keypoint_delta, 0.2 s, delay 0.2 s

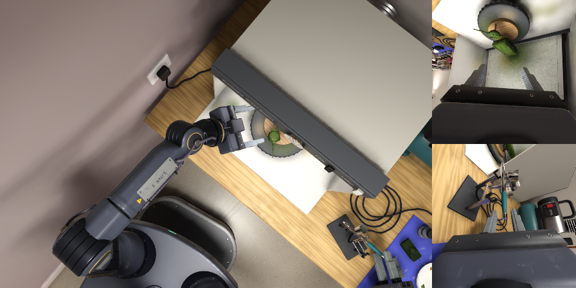R 467 1094 -230, -15 31 94, 32 -88 34, 30. L 95 988 132, 76 61 21, -27 0 96, 80. Camera 1190, 0 100 8, 100 0 0

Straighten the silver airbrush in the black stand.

R500503501503501500499509498 L502499500500501499500501499
